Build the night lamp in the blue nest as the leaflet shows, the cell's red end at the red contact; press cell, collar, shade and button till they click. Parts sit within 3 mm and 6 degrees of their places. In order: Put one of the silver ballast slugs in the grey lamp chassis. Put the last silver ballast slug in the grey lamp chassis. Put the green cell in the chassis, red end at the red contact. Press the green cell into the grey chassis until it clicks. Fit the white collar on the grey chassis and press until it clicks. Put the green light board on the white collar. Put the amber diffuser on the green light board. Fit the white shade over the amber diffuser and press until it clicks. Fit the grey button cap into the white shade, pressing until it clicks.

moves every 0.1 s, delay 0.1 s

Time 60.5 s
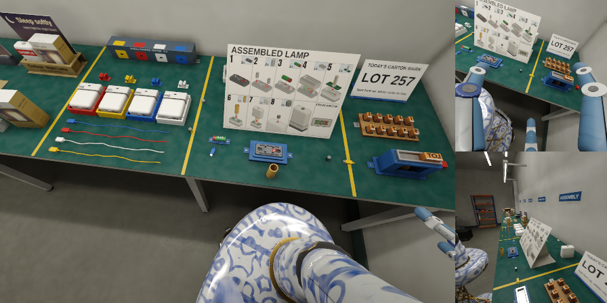C562 R604594266499548587596524488142t500418647i571541647m429541647e533530229

hold
R500498500
R500492500e500492500
R500484500e501483500
R500478500e500478500
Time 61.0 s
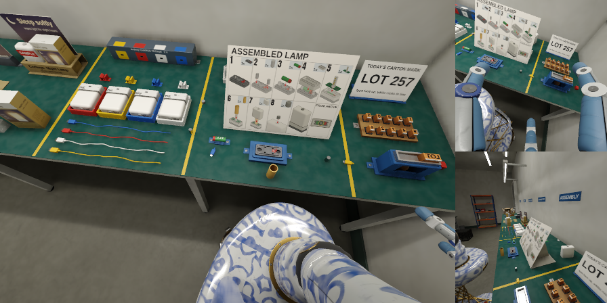C562 R604593266499548587596524488142t500418647i571541647m429541647e533531229

R500474500e498479499
R500474500e498479499
R500476500e499478500
R500479500e500478500
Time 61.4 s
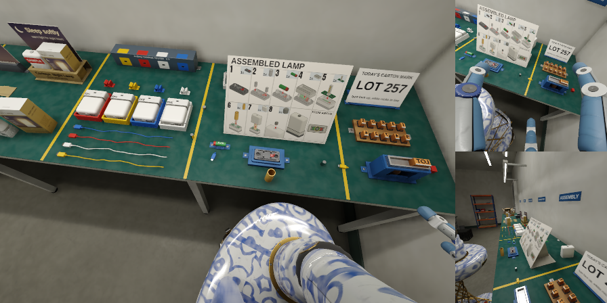C562 R604592265499549587596524488142t500418647i571541647m429541647e532532229

R500479500e500479500
R500479500e500479500
R500479500e500479500
R500480500e501479500
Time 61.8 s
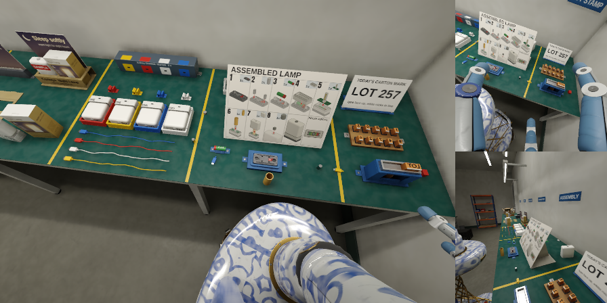C562 R604592265499548587596524488142t500418647i571541647m429541647e532531229

R500483500e502478501
R500489500e504481502
R500495500
hold
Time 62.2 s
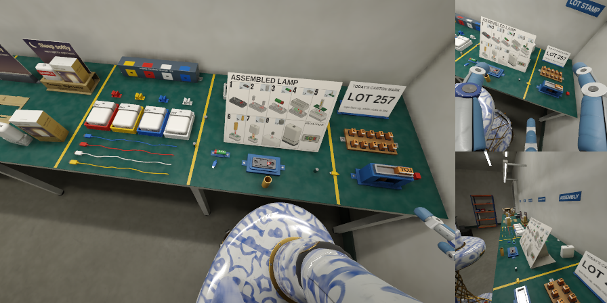C562 R603594265499548588596524488142t500418647i571541647m429541647e533531229

hold
hold
R504506506499500500500t500501500i499500500m501500500
R509515513497499499500t500507500i494497500m506497500
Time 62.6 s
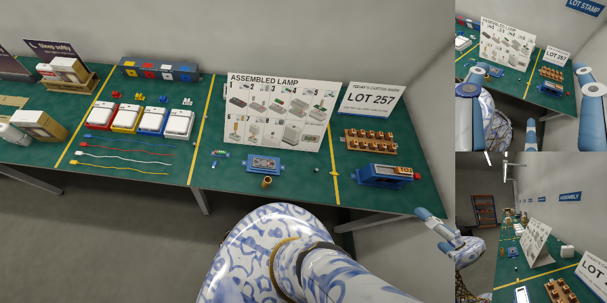C562 R604594266499549587596524488142t500418647i571541647m429541647e533530229

R514525522493499498500t500512500i490494500m510494500
R517533529490499497500t500511500i490494500m510494500
R517539533488498496500t500509499i491495499m509495499
R515543537486497496500t500506500i491495500m509495500
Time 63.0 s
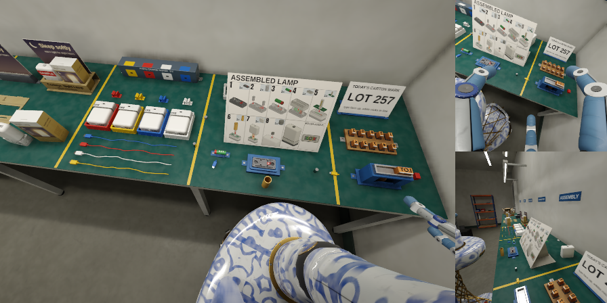C562 R610606276498558582597520488123t500430647i560535647m440535647e540529233

R511544538483497496500t500505500i491494500m509494500
R505544539482497495500t500505500i490494500m510494500
R498544539481496495500t500507500i490494500m510494500
R492544539480496495500t500508500i490494500m510494500
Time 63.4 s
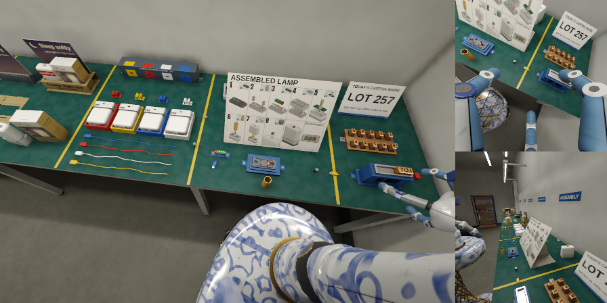C562 R613626292498576565599512489102t500437647i549528647m451528647e551528241

R487543538481496495500t500508500i490494500m510494500
R482543538481495496500t500508500i490494500m510494500
R480543538482495497500t500508500i490494500m510494500
R479543538482495497500t500509500i489494500m511494500
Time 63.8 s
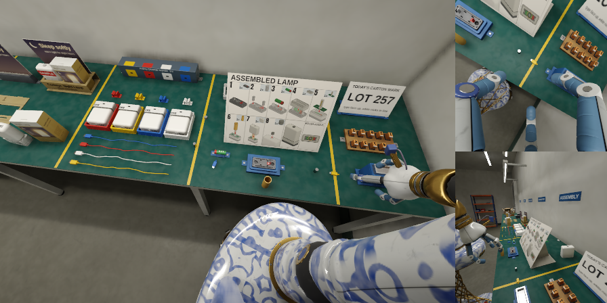C562 R607645307498591541600504494078t500447647i538522647m462522647e558529253

R478542537483495497500t500510500i489494500m511494500
R477543537484495497500t500512500i489494500m511494500
R477543536486495498500t500512500i489494500m511494500
R479542534487496499500t500512500i494496500m506496500
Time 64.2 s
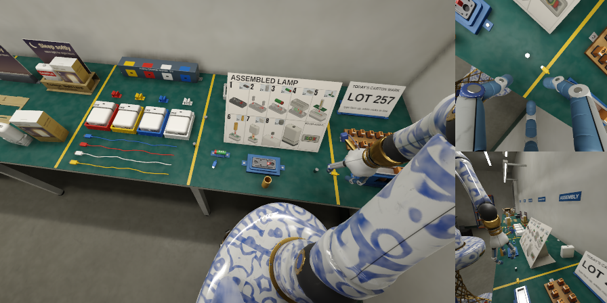C562 R598664322499599517600500501051t500460647i526515647m474515647e563535276

R482538528489497499500t500513500i495497500m505497500
R486533521491497499500t500512500i496498500m504498500
R492524513495498500500t500504499i494496498m506496498
R496516507498499500500t500514494i479488489m521488489
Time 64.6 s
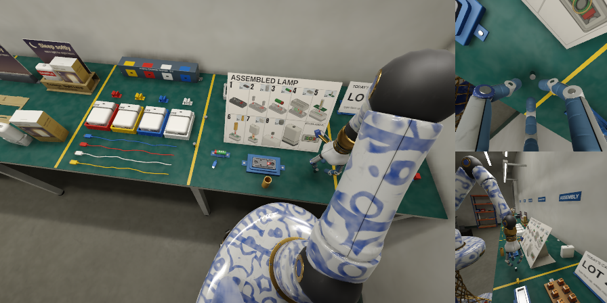C562 R591679333500600501600500506031t500475647i519511647m481511647e560548299

R499508502t500504500i499500500m501500500
Rt500509497i492495496m508495496
Rt500495503i510506505m490506505
Rt500498502
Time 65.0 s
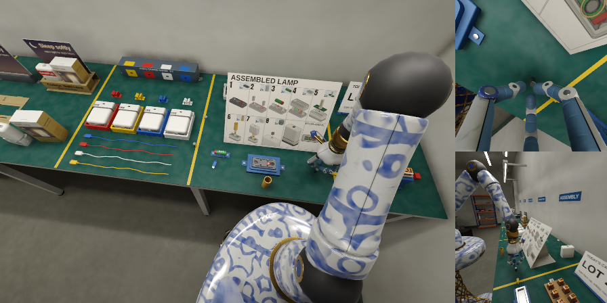C562 R590682334500600500600500506011t500482644i510506643m490506643e560552303

hold
hold
hold
R503508498
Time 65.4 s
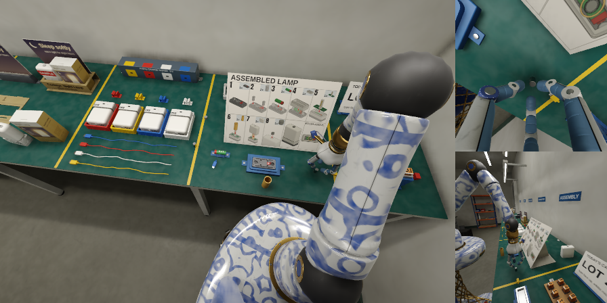C562 R590682334500600500600500506025t500479647i517510647m483510646e560552303

R505517497
R504520498
R501517499
R500510500
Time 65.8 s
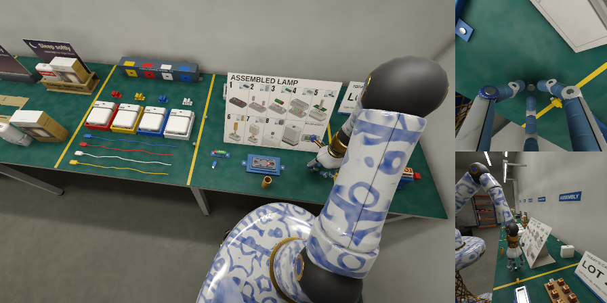C562 R592689333500600500600500506025t500479647i518510647m483510647e563555305

R500504500
hold
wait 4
Rt500506500i496498500m504498500
hold
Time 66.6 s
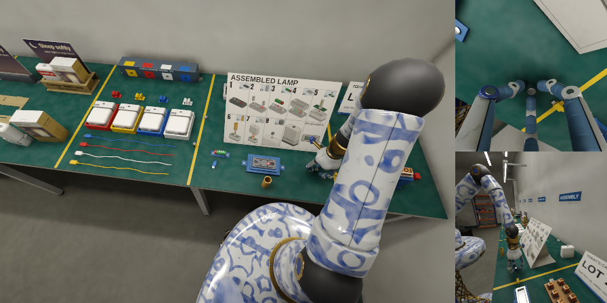C562 R592691333500600500600500506025t500479647i518510647m483510647e564557307

Rt500506500i496497500m504497500
Rt500506500i495497500m505497500
Rt500506500
Rt500501500i499500500m505498500
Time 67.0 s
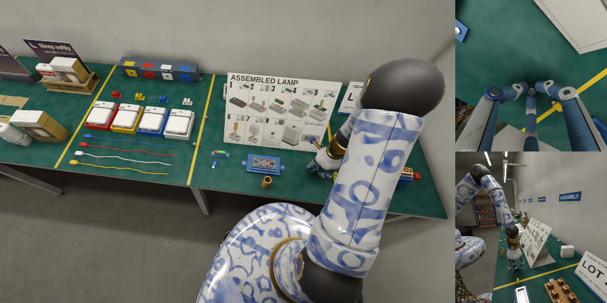C562 R592691333500600500600500506014t500486647i514508647m487507647e564557307

Rm505497500
Rt500506497i493496496m505497497
Rt500510495i488493494m509495494
Rt500511496i488492494
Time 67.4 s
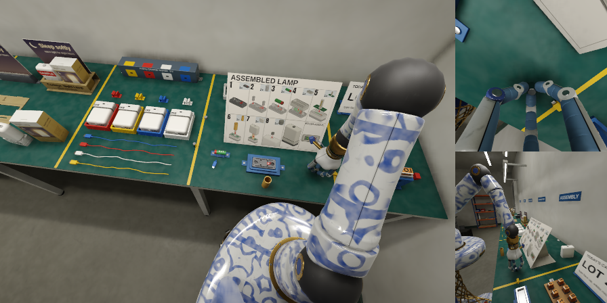C562 R592691333500600500600500506011t500487647i513508647m490506648e564557307

Rt500509496m509495494
hold
hold
R500491500
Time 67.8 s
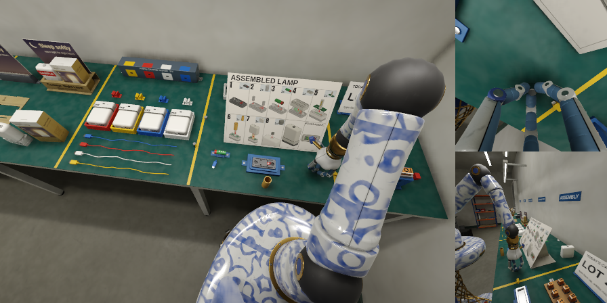C562 R592691333500600500600500506009t500489647i512508647m490506646e564557307

R502481500
R508473501500504500500
R515470503500508500500
R522472505500511500500
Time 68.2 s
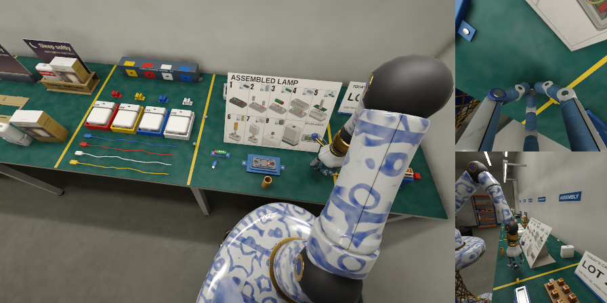C562 R593684333500600500600500504009t500489647i512508647m490506646e562553304

R525477505501513500500t500510495i488491493m510494494
R521484504501510500500t500508496i490492494m509495495
R515490502500506500500
R507495501
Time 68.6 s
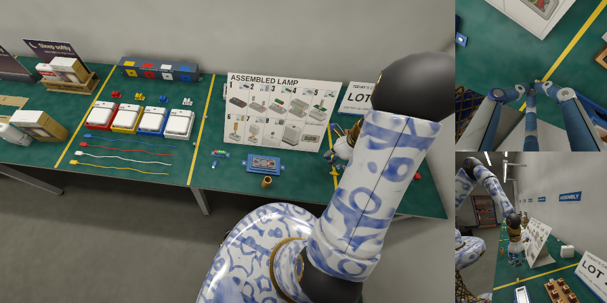C562 R602674335500600501599500488009t500489647i512508647m490506646e562550300

hold
hold
hold
B499501500
B498504500
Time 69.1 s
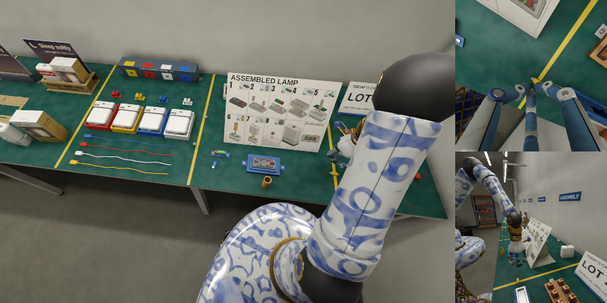C562 R604673335500600501599500486009t500489647i512508647m490506646e563550300

B496509500
B494515500
B491520500
B489524499
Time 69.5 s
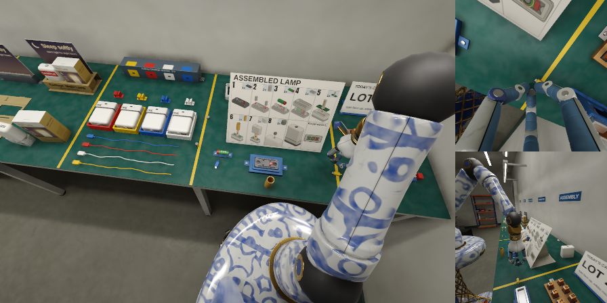C562 R604673335500600501599500486009t500489647i512508647m490506646e562550300

B487528499
B485532499
B484536500
B483539500
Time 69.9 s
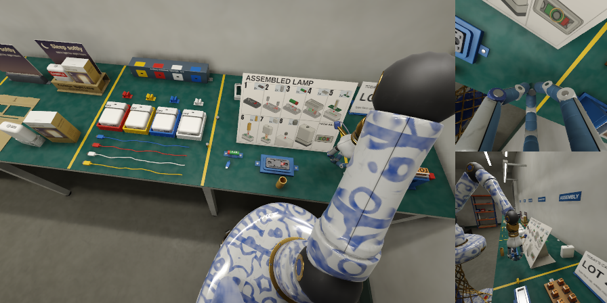C562 R604673335500600501599500486009t500489647i512508647m490506646e562550300

Ri490491494 B482540499
R500500500 B480542499
B480543499
B480543499
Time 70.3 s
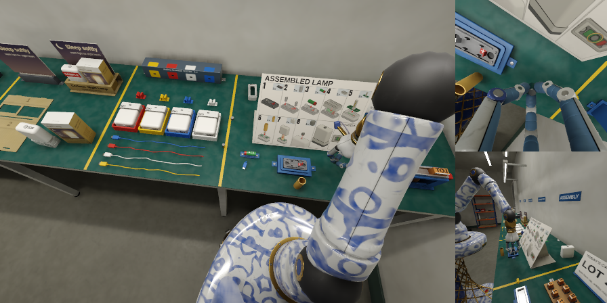C562 R604673335500600501599500486009t500489647i512507647m490506646e562550300

B480543499
B480544499
B481542500
B482540500
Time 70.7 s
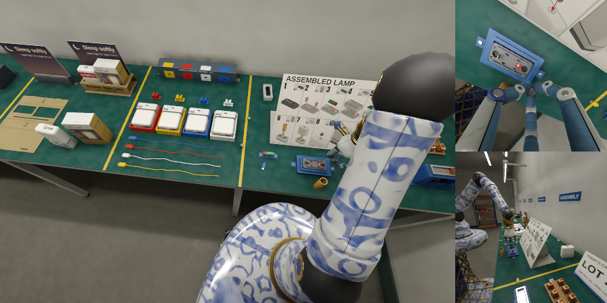C562 R604673335500600501599500486009t500489647i512507647m490506646e563550300

B483537499
B485534499
B486531499
B488527500
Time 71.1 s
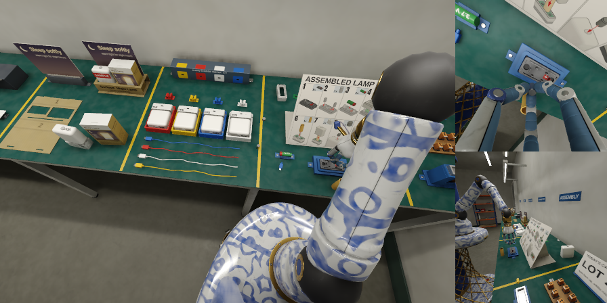C562 R604673335500600501599500486009t500489647i512507647m490506646e563550300

Rt501509496m508496496 B490522500
B492518500
B494513499
B496508499
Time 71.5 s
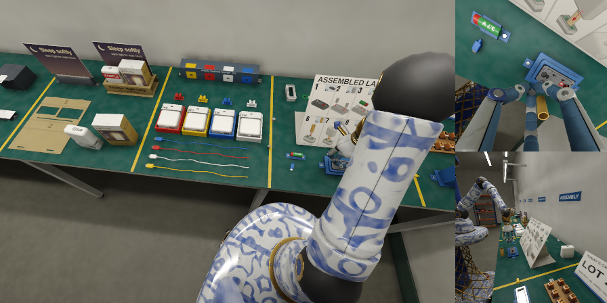C562 R604673335500600501599500486009t500489647i512507647m490506646e563550300

hold
hold
R502500500
R508502503
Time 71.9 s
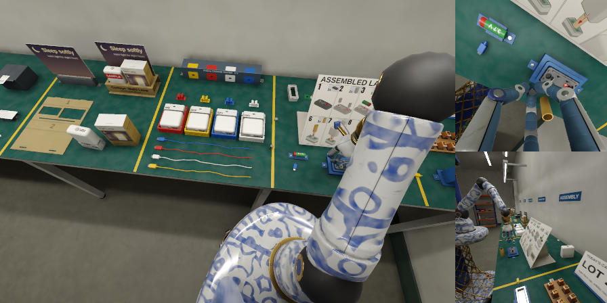C562 R604673335500600501599500486009t500489647i512507647m490506646e563550300

R516506506
R523511508500499500500
R524513508
R516514505
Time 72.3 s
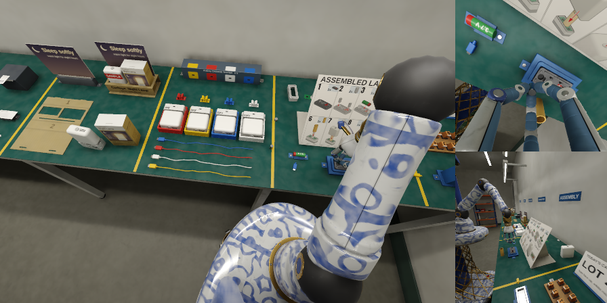C562 R610676338500600501599500487009t500489647i512507647m490506646e567554303

R507513502t501509495i488490493m509495495
R501508500t501510495i488490492
R500502500t501510495
Rt501510495
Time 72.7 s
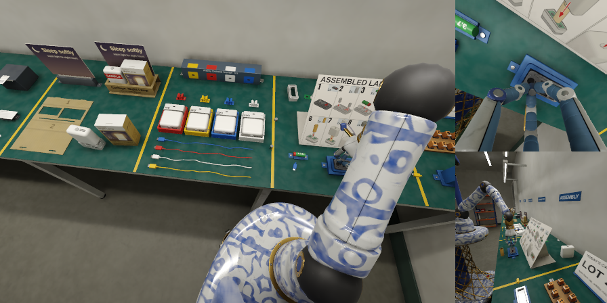C562 R615681339500600501599500487009t500489647i512507647m490506646e571559306

Rt501510495
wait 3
R500501500
R499503500
R499505500499500501500
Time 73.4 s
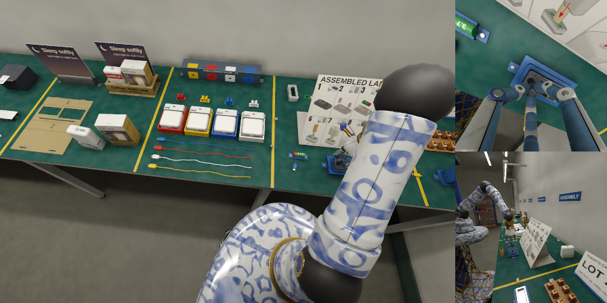C562 R615681339500600501599500487009t500489647i512507647m490506646e571559306

R499506500
R500500500500500500500t501511494i488490492m511494494
Rt501512494i487489492
Rt501511494
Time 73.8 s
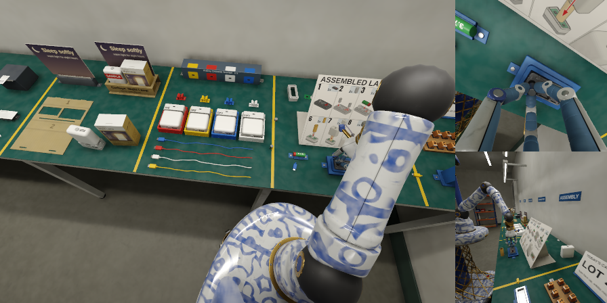C562 R614683339499600500599501487009t500489647i512507646m490506646e571560307

Rt501511494
hold
hold
hold
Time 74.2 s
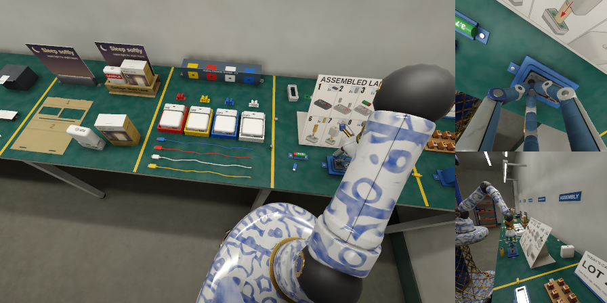C562 R614681339500600501599500487009t500489647i512507647m490506646e571559306

R499498500
R499496500
hold
hold
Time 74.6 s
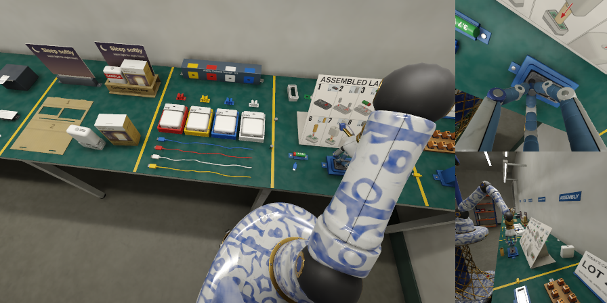C562 R614681339500600501599500487009t500489647i512507647m490506646e570559306

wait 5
R501500499
R501501499499500501500
R500502499
R500503499
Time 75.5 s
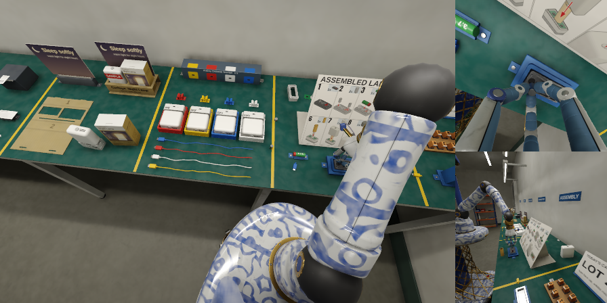C562 R614681339499600500599501487009t500489647i512507647m490506646e571559306

R500504499
R500504500
R500504500
R500503500
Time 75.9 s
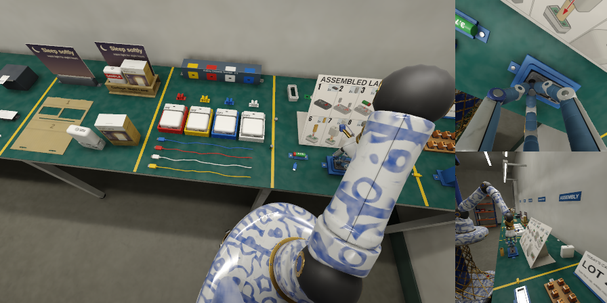C562 R614682339499600500599501487009t500489647i512507647m490506646e571560307

R500503500
R500503500
R500504500
R500504500
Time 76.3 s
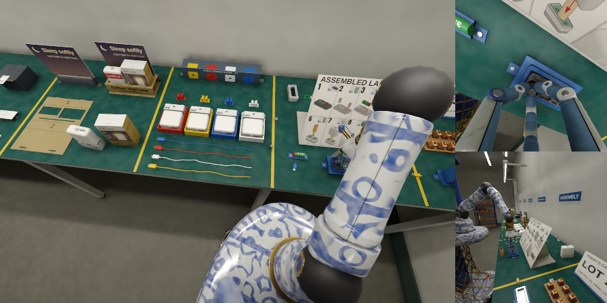C562 R614684339499600500599501487009t500489647i512507647m490506646e572561307

R500503500
R500503499t501512494i486490491m511493494
R500505499t501512494
R500504500t501512494
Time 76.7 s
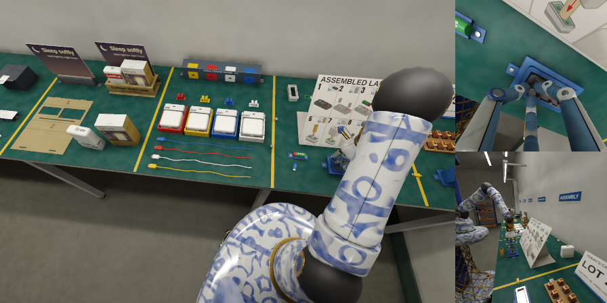C562 R614685339499600500599501487009t500489647i512507647m490506646e572562308

R500503500t501512494
R500500500
hold
hold
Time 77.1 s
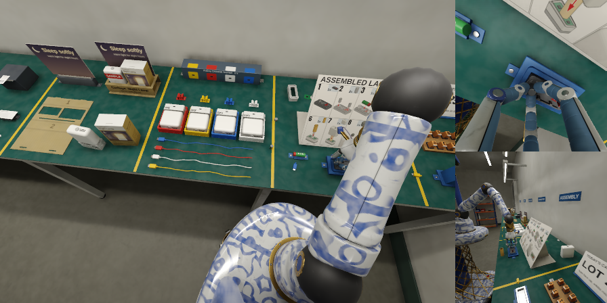C562 R614686339499600500599501487008t500489647i512507646m490505646e573562308

hold
Rt501512494
Rt501512494
Rt501506497i493495496m506497497
Rt500500499i499500500m501500500
Rt500499500i501500500m499500500
Rt500499500i501501500m498501500
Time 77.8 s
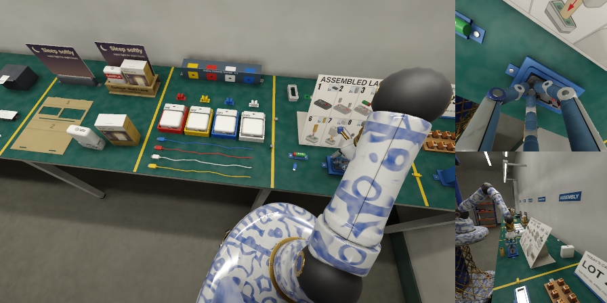C562 R614686339499600500599501487009t500488647i512507646m490506646e573562308

Rt500499500i502501500m497501500
Rt500498500i503502500m497502500
Rt500492499i508505500m492505500
Rt500492499i509506501m491506501
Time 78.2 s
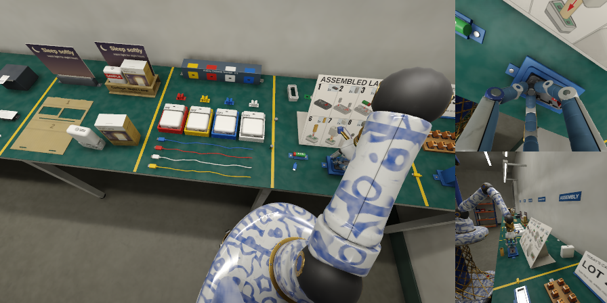C562 R614686339499600500599501487013t500485647i513507646m489506646e573562308

Rt500495499i509506501m490506501
Rt500499500i509505502m491505502
Rm493504502
R500501500i507504502
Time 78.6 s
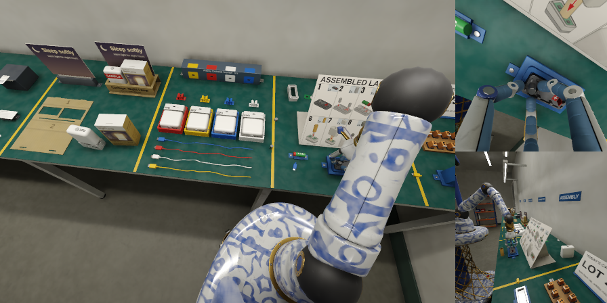C562 R614686339499600500599501487027t500479646i519511645m481511645e573562308

Ri506503503m501500501
Rm504498500
hold
hold
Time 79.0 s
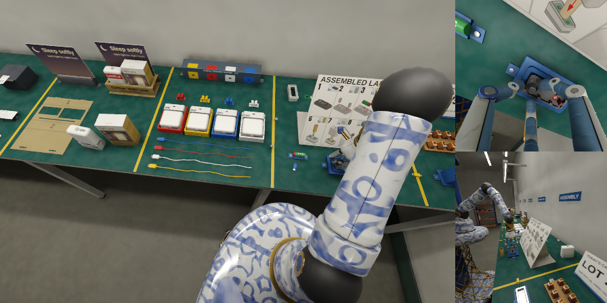C562 R614685339499600500599501487031t500479646i522512646m479513647e572562308

R500492500t500497500i506504502m499500499
R497483501m499501500
R486478505500497500500i500500501
R473479510500494500500i495497499
